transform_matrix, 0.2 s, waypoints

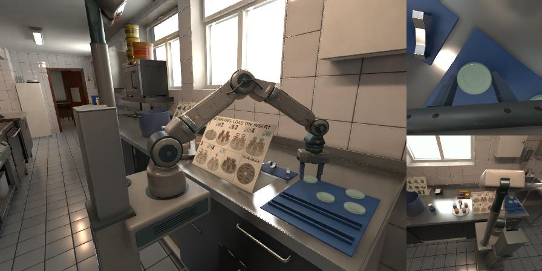R 590 -300 37, 0 0 -100, 67 -74 0, 57. Base. Camera -233 -610 429, 59 76 -25, 79 -62 -3
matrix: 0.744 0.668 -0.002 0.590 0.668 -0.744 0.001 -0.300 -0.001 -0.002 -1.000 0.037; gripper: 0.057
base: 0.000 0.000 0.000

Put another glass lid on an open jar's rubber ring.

matrix: 0.741 0.672 -0.002 0.602 0.672 -0.741 0.001 -0.218 -0.001 -0.002 -1.000 0.090; gripper: 0.049
base: 0.000 0.000 0.001
